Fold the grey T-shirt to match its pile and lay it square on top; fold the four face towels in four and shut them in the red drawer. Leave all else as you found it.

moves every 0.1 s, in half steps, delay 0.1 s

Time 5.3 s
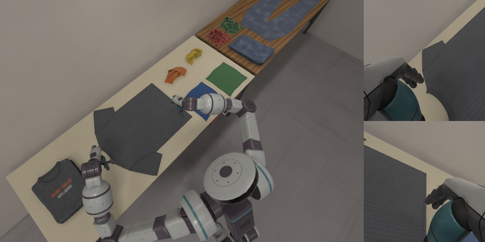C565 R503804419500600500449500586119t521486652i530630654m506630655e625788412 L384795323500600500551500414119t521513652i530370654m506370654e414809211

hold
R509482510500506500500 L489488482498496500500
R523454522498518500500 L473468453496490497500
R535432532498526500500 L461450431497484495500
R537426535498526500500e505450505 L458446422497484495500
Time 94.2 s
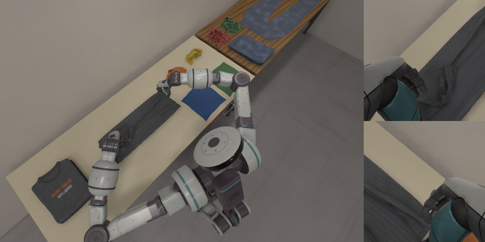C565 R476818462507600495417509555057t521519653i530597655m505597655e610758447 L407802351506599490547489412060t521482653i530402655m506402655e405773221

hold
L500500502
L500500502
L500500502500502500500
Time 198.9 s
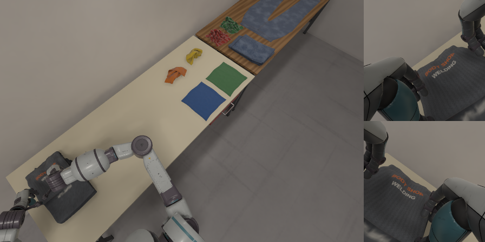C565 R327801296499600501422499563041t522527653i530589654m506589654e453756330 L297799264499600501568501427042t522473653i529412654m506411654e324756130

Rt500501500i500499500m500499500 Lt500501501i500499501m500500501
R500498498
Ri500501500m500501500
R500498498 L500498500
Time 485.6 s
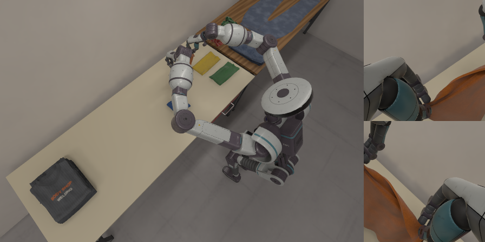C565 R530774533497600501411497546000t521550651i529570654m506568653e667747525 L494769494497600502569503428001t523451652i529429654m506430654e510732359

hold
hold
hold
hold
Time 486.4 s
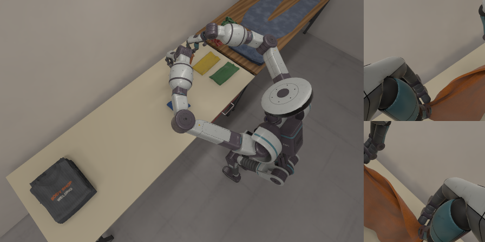C565 R530774533497600501411497546000t521550651i529570654m506568653e667747525 L494769494497600502569503428001t523451652i529429654m506430654e510732359

hold
hold
hold
hold
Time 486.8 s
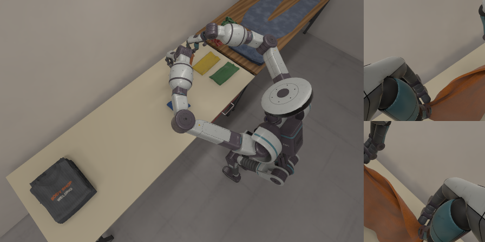C565 R530774533497600501411497546000t521550651i529570654m506568653e667747525 L494769494497600502569503428001t523451652i529429654m506430654e510732359

hold
hold
hold
hold
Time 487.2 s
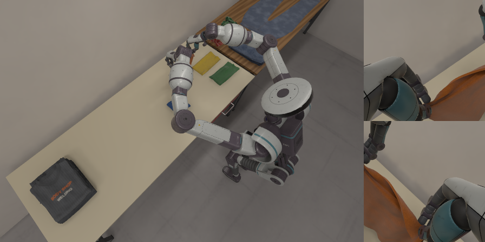C565 R530774533497600501411497546000t521550651i529570654m506568653e667747525 L494769494497600502569503428001t523451652i529429654m506430654e510732359

hold
hold
hold
hold
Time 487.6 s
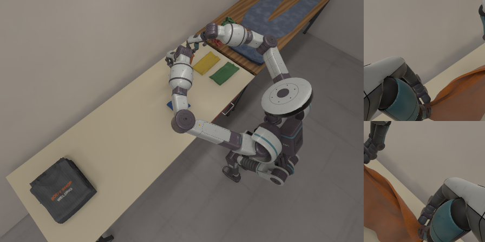C565 R530774533497600501411497546000t521550651i529570654m506568653e667747525 L494769494497600502569503428001t523451652i529429654m506430654e510732359

hold
hold
hold
R516504489 L516506489
R531510475 L532512477
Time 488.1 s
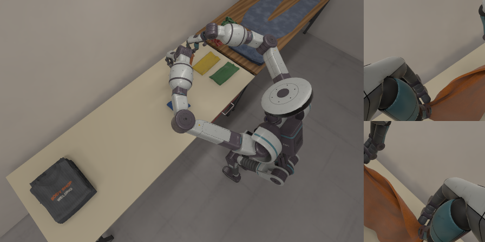C565 R530774533497600501411497546000t521550651i529570654m506568653e667747525 L494769494497600502569503428001t523451652i529429654m506430654e510732359

R542512468 L542514468
R542510466 L540514466e495498469
R540512468e537500506 L540516468e497498469
R535516471 L535518471e496500473
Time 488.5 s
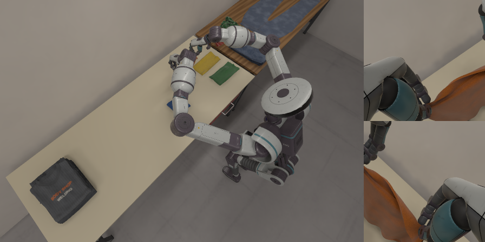C565 R537776527496600501411496546000t521550651i529570654m506568653e674749527 L501771488497600503569504428001t523451652i529429654m506430654e509732353

R516524487 L518528487
R497534504 L499536504
R483546515 L483548515
R476544522 L476544520
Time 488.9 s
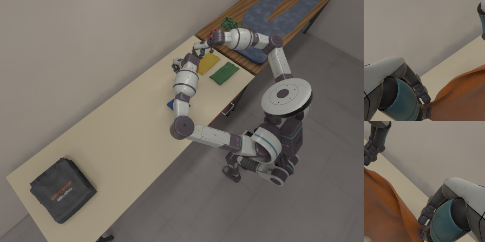C565 R541781524496600502411496546000t521550651i529570654m506568653e679750528 L505777485497600503569504428001t523451652i529429654m506430654e508734351

R474536524 L474536524
R473530526 L473528526e501512520
R473524528502502500500 L473526528e502508523
R471524528 L471526528
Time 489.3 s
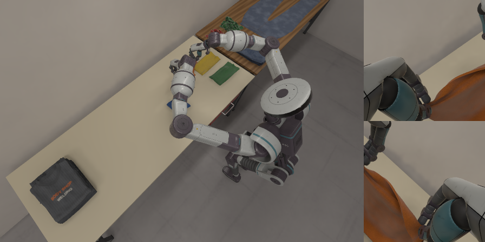C565 R536789528497600501411497546000t521550651i529570654m506568653e675754528 L500785490498600502569503428001t523451652i529429654m506430654e508738355

R469530527 L469530527
R469532527 L469532525
R471530528 L471530526
R471528526 L471528526502500500500
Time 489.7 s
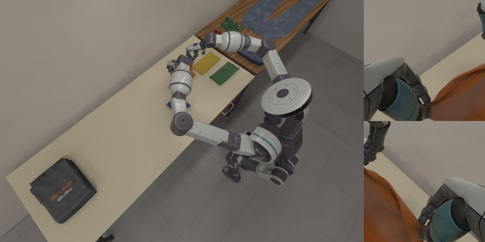C565 R530795534497600501412497547000t521550651i529570654m506568653e669756527 L494790496498600502569503428001t523451652i529429654m506430654e508741360

R473530526 L473530526
R471532526e477510494 L473532526e504514523
R473532526 L471532526
R473532526 L471530526
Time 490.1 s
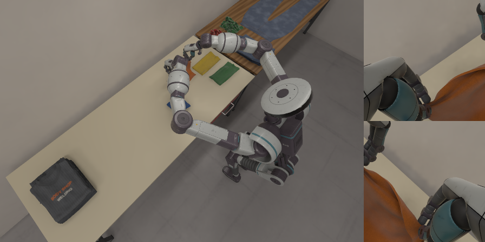C565 R524801539497600501412497547000t521550651i529570654m506568653e664759526 L488797501498600502569503428001t523451652i529429654m506430653e509745365

R471532526 L473532526
R471532526 L471532526
R473530526 L474534524
R474532524 L474530524
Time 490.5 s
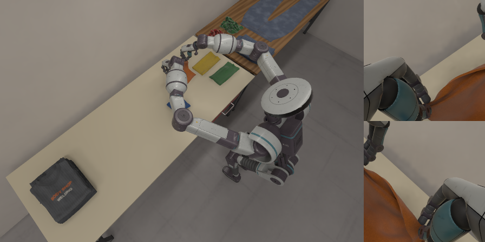C565 R519807545497600501412497547000t521550651i529570654m506568653e658762524 L483803506498600502570503428001t523451652i529429654m506430653e510749370

R473532526 L474530524e508514528
R472532524e471512489 L473532526e509514530
R473534526e469510489 L471532526
R476528522e478508488 L476530522
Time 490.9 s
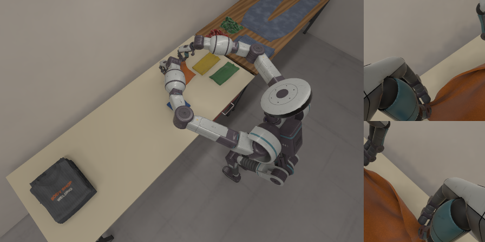C565 R513814550498600501412497547000t521550651i529570654m506568653e652766522 L477810511498600502569503428001t523451652i529429654m506430653e511753376

R495530503 L495530503
R514524488 L515526484
R526522478498500498500 L529520474498500500500
R526518476497500495500 L529520472497500495500
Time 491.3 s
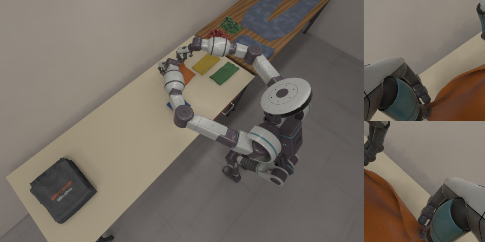C565 R511820551497600501412497547000t521550651i529570654m506568653e650768521 L475816513498600502570503428001t523451652i529429654m506430653e512756378

R522522477495500491500 L526524478493500493500
R519526481494500487500 L520530479489500490500
R517526483492500485500 L521528481488500488500
R517524483490500484500 L522528479486500487500e501502504
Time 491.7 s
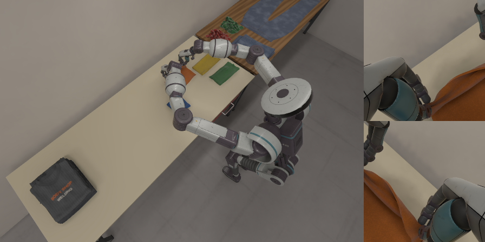C565 R516824547503600499412503547000t521550651i529569654m506568653e653770522 L481820508502600498570498428001t523451652i529429654m506430653e510757375

R517524481490500484500e487496496 L522528479486500487500e503502507
R517522483490500484500 L519526481488500488500
R510510489i500494498 L512514488491500490500t500493498
hold
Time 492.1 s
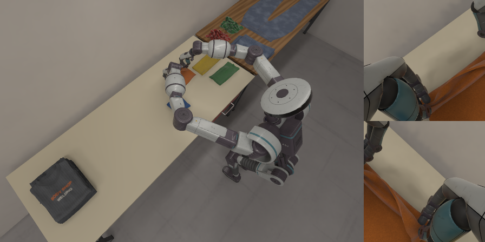C565 R520829543513599493413515546000t521549651i529569654m506568653e651769521 L486826503510599489569485429001t523451652i529429654m506430653e510758376

hold
hold
L502500500
hold
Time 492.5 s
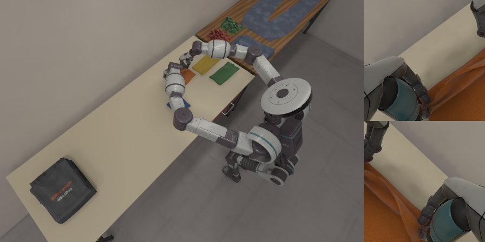C565 R521830542515599492413517546000t521549651i530569654m506568653e650770521 L487827503512598487568482429001t523451652i529429654m506430653e510759376

hold
hold
R507500495499500496500 L508502491507500507500
R514502488497500493500 L517504483512500512500
R517502483497498493500 L522504475516500515500
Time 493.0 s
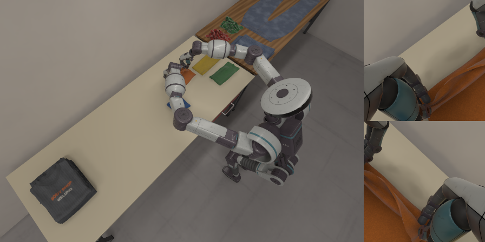C565 R522830542516598491413518546000t521549651i530569654m506568653e650769521 L487827502511599489569484429001t523451652i529429654m506430653e510759375

R517502483497498493500 L524504476516500515500
R517504485497500493500 L526506478514500513500e487496455
R517506485495500493500 L524510478514500513500
R515506484495500493500 L522510477514500514500
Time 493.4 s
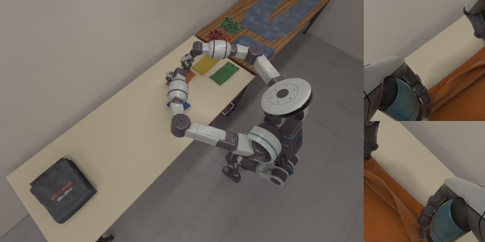C565 R525830538520597490414523545000t521549651i530569654m506568653e652769522 L492828498500600500570500428001t523451652i529429654m506430653e507758364

R514508486495500491500 L524512478514500514500
R513508486495500491500 L524512480514500513500
R513508486495500491500 L524514480514502513500
R514508486495500491500 L522514479514500513500
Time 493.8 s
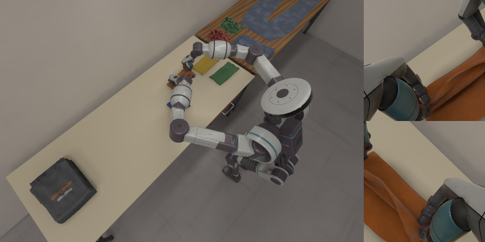C565 R529832535525596486415529545000t521549651i530569654m506568653e652770522 L496830494490599510569514429000t523450652i529429654m506430653e505760356

R512506488495500491500 L519514481514500513500e495516471
R507504493 L512510488
R503502496
hold
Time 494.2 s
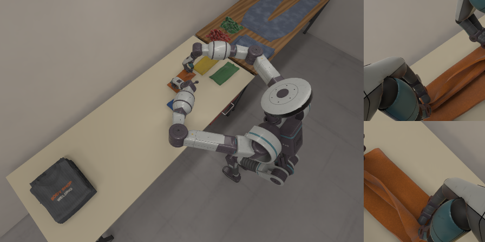C565 R531833533530594484417534544000t521549651i530569654m506568653e651770522 L499833491482597519567526431000t523450652i529429654m506430653e503764351

hold
hold
hold
hold
L500498500
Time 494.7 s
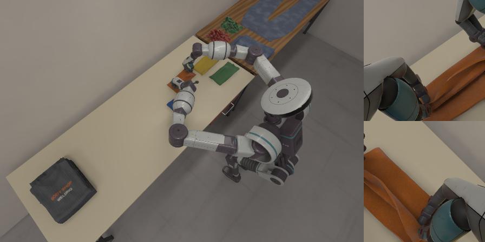C565 R531833533530594484417534544000t521549651i530569654m506568653e651770522 L499833491482597518567525431000t523450652i529429654m506430653e503764351

hold
hold
hold
R496506501 L493506505491500492500
R493512505 L488510512482500485500
